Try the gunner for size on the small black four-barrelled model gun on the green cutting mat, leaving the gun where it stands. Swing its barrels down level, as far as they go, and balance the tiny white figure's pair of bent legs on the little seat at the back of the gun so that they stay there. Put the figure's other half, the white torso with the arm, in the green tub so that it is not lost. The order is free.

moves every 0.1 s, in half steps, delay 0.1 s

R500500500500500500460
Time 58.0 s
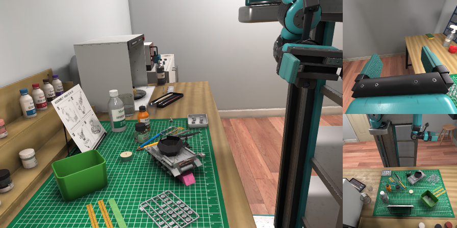C521 R562522350486508401402488513094e568441394

R496504500502500501460
R489512504507502503460
R475524509515506504460
R456536516524510506461
R440544522530512506500
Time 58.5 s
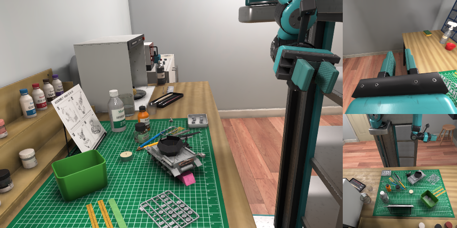C521 R557527352482517403403484516007e565441395

R432550532534514506500
R427554538535514504500
R426554546535514504500
R428552552537512501500
R428552561538512499500
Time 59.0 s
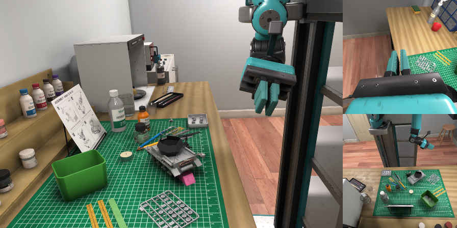C521 R538541363470545416406474520007e551440399

R432550567538512497500
R439548572537512494500
R442546580537510490500
R447544584536510487500
R453542589535508485500
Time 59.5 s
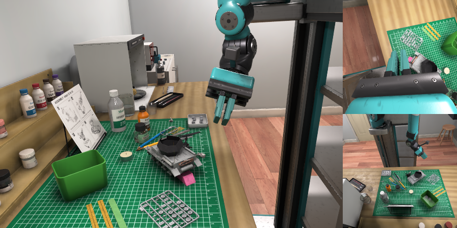C521 R522554383467573440406474521007e533440409

R463538591534508482500
R469534598532506477500
R478530597528506475500
R486524594524504473500
R496518585523504473500
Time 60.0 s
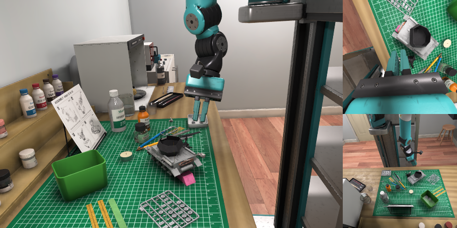C521 R515563408482591463403489520007e516440424

R501512570517502477500
R502506546509502484500
R502502525504500491500
hold
hold
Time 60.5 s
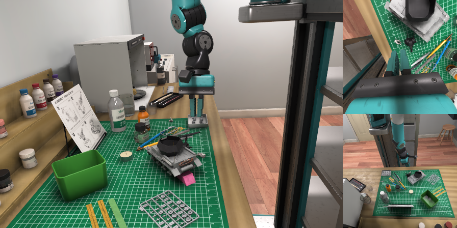C521 R516564419494596471402500521007e510439433

hold
R496504498497502501500
R492510494490502502500
R488520488481502505500
R483528484472500505500
R478534480466502507500
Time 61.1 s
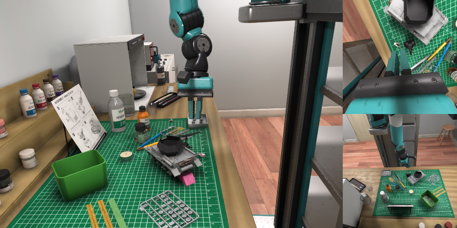C521 R514567417491592462402500522007e504447438

R476536479464502508500
R478534480464502508500
R479532482466504507500
R484526482473502506500
R489522485483500504500
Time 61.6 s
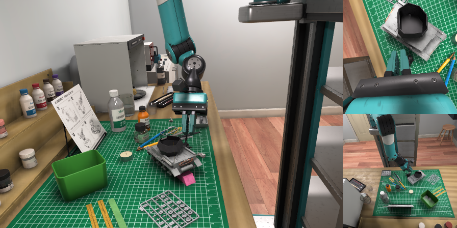C521 R508576412484576437403500524007e496469452

R493518486
R497514486497498501500
R504508491499490502500
R510504498500480500500
R513502501500474500500
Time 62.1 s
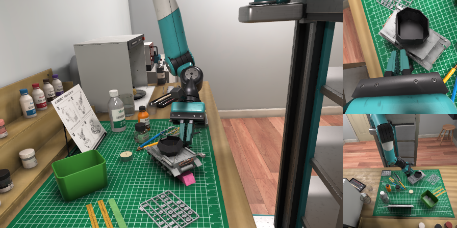C521 R507580409487572432402500519007e496473452

R513500501500472500500
R512498503500476500500
R509496504500482500500
R505492504
R503486503
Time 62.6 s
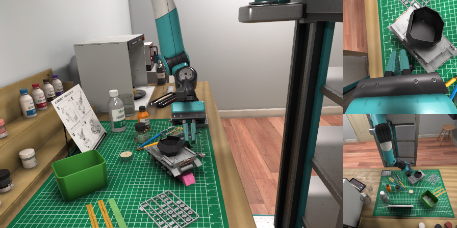C521 R510579410501572431400500499007e495472455

R507486499
R507490494
R505494493
hold
hold
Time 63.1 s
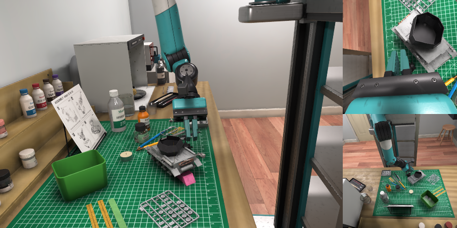C521 R511577409501572431400500499007e495470454

hold
R500502500500504500500
R500504496500506500500
R501508492500506500500
R499512491
R499516493500502500500
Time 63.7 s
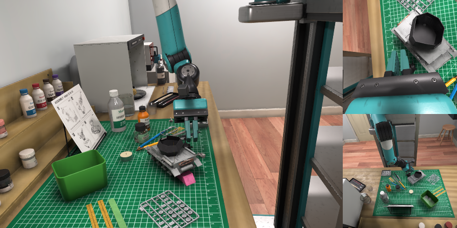C521 R511578408498572431400500502007e496471452

R499518493
R500518496
R501518498
R500516500
R500512500
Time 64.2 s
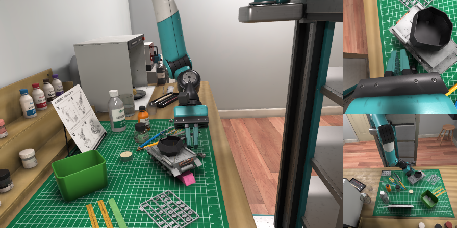C521 R511583407498572431400500503007e497476451

R502510501
R500508500
hold
hold
hold
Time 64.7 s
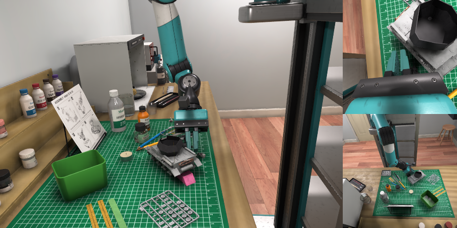C521 R511585407498572431400500503007e497478451

R506488502
R513476506
R517474507507492503500
R517482507515484506531
R513492506520478509500
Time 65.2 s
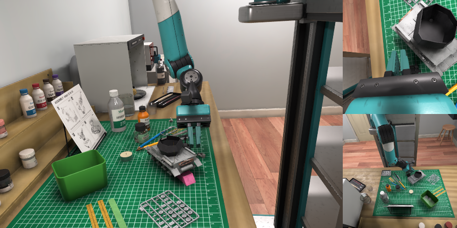C521 R514580408499574433400498499007e497471449

R510502507525474508500
R506508507527472509500
R506510507526472511500
R506510507524472510500
R506510507524474510500
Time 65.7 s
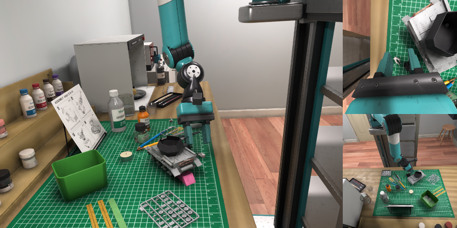C521 R516582410506587452404492474038e502462437

R506510507526474511500
R507510505526472511500
R506510507527472509500
R508510508527474509500
R506510507524474510500
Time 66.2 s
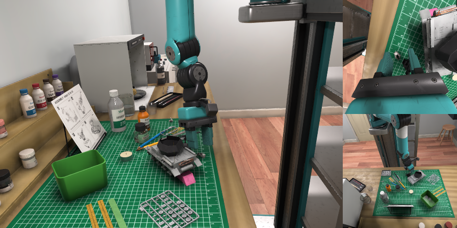C521 R518584412507597476414493449038e510458425

R506510507524472510500
R506510507524474510500
R507508505522476509500
R503506503517484507500
R504504502509490504500
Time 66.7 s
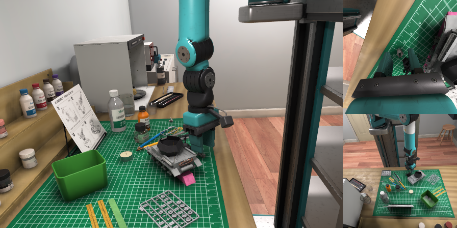C521 R519587413502600497429499429038e519459415

hold
R502500501502498501500
R499500502
hold
hold
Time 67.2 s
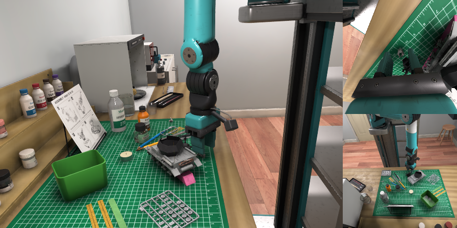C521 R519587413500600500431500427038e520459414

hold
R500510500500500500497
R500520500
R500524500500500500497
R501522498
R501520498500500500497
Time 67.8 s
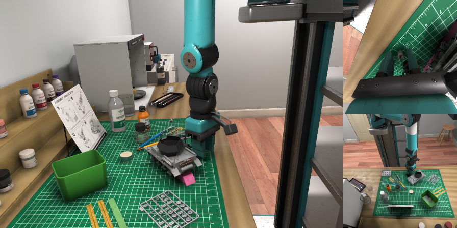C521 R519591413500600500431500427032e520464413

R498514499
R500508500500500500497
hold
R500500500
R500500500500500500497
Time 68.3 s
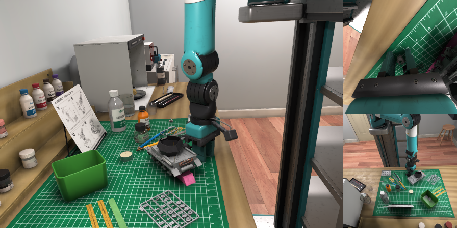C521 R520594413500600500431501427026e520466413

hold
R500500500500500500497
hold
R500500500500500500497
hold
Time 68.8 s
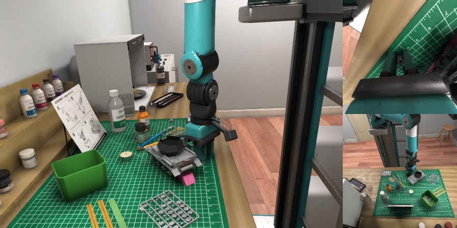C521 R519594413500600500431501427018e520466413

hold
hold
R500492500500504500500
R500488500500508500500
R499490497500518500500
R501496498500528500500
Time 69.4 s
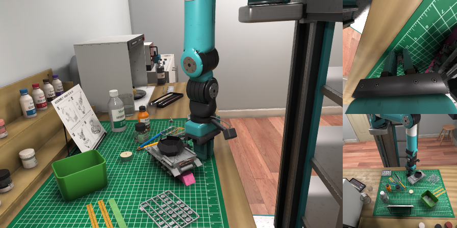C521 R519592413500600500426500432018e520464413

R502498496500534500500
R502500496500536500500
R500500496500538500500
R499500497500538500500
R500500496500538500500
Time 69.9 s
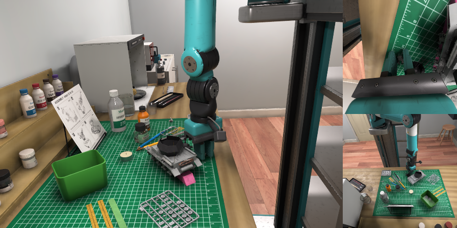C521 R519592412500600500408500460018e520464413

R502500496500538500500
R502500496500536500500
R501500498500536500500
R499502497500532500500
R499504497500526500500
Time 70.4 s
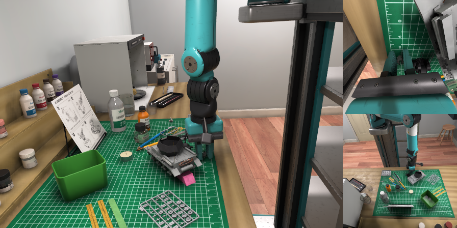C521 R520592411500600500400500492018e521464413

R501506498500516500500
R501508498500506500509
R501508498500502500500
R500504500
hold
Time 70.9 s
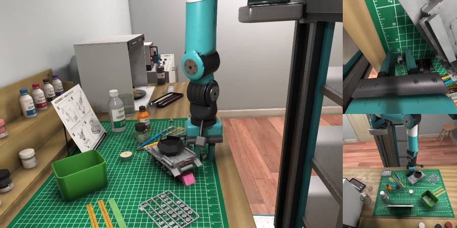C521 R520594411500600500400500500027e521466412

hold
hold
R500488500
R500476504500500500504
R502472525
R503474545
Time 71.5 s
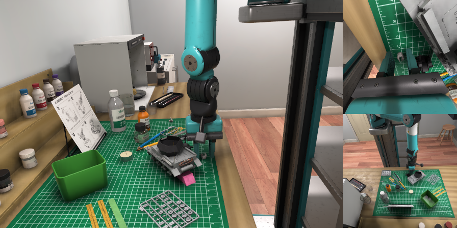C521 R520590413500600500400500500031e520462413

R503482545499502502500
R501490533
R501496518
hold
hold
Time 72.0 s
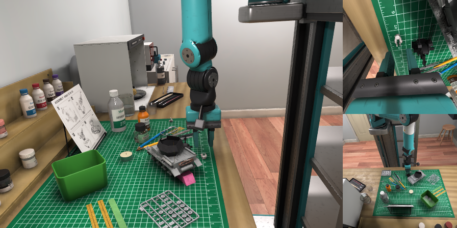C521 R520587420499600500400500501031e517459417

hold
R502510501501504498497
R503520499501506498496
R503524499500506500500
R501522498500504500497
R500520500
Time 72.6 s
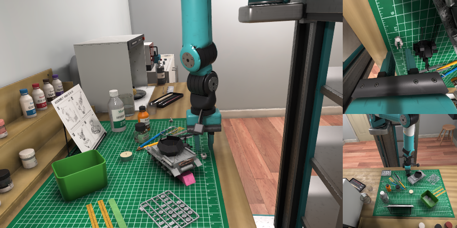C521 R521591420500600500400500505024e517464417

R498516499500500500497
hold
R500502500500500500497
hold
R500500500500500500497
